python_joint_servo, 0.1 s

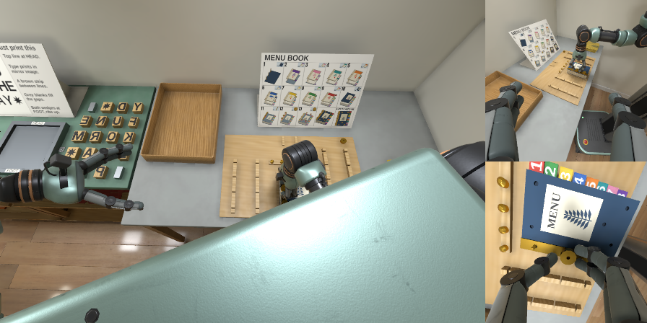R joints -21 6 116 5 -95 -170, 299 -260 76, -1 0 -100, -99 13 0, 25, tips 0 -21 145, 12 21 147, -12 20 146. L joints -2 37 122 96 -85 30, 381 144 355, 0 -87 -50, -100 0 0, 126, tips 0 75 145, 12 -74 147, -12 -74 147. Torso joints 875. Base. Camera 110 -22 816, 41 -16 -90, -37 -93 0
right.servo_j([-0.371, 0.104, 2.018, 0.095, -1.649, -2.966])
right.gripper.move(0.025)
right.move_thumb(0.000, -0.021, 0.145)
right.move_index(0.012, 0.021, 0.147)
right.move_middle(-0.012, 0.020, 0.146)
left.servo_j([-0.030, 0.652, 2.125, 1.674, -1.489, 0.523])
left.gripper.move(0.126)
left.move_thumb(0.000, 0.075, 0.145)
left.move_index(0.012, -0.074, 0.147)
left.move_middle(-0.012, -0.074, 0.147)
torso.move(0.875)
base.move(0.000, 0.000, 0.000)

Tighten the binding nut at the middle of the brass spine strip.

right.servo_j([-0.376, 0.102, 2.023, 0.090, -1.643, -2.975])
right.move_middle(-0.012, 0.021, 0.146)
